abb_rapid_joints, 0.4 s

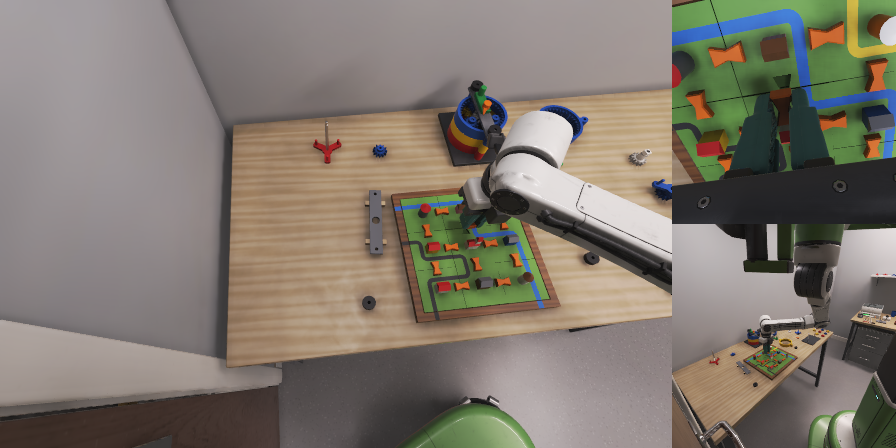R joints -72 -54 58 125 43 -90 -128, 606 -207 60, 0 0 -100, -40 -91 0, 15. Torso joints 547. Base. Head -30 65. Camera 495 165 645, 37 -21 -91, -50 -87 0
MoveAbsJ [-72.1,-53.6,58.4,125.4,43.2,-89.8,-127.9], vmax, fine, tool0;
g_MoveTo 15.0;
Set_torso [546.5];
Set_base [0.0,0.0,0.0];
Set_head [-30.0,65.0];

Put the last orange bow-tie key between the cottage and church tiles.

MoveAbsJ [-72.2,-52.3,56.0,121.4,40.9,-86.3,-129.0], vmax, fine, tool0;
g_MoveTo 9.0;
Set_base [0.1,0.1,0.0];
Set_head [-30.1,64.9];
